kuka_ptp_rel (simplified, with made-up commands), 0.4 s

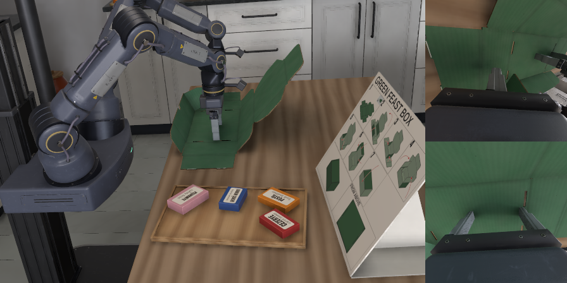R joints -29 55 10 82 -29 59 54, 460 78 15, 0 0 -100, 0 -100 0, 100. L joints 51 32 35 92 -9 65 -16, 443 317 39, -1 -51 -86, 0 -86 51, 0. Torso joints 415. Base. Camera 616 -1375 699, -11 89 -45, 99 8 -8

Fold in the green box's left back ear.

R: PTP_REL {A1 0.01, A2 -0.09, A3 0.00, A4 0.12, A5 -0.01, A6 -0.06, A7 0.02}
R: GRIP(100.0)
L: PTP_REL {A1 -6.39, A2 14.37, A3 -2.31, A4 -25.72, A5 -0.84, A6 12.73, A7 -1.79}
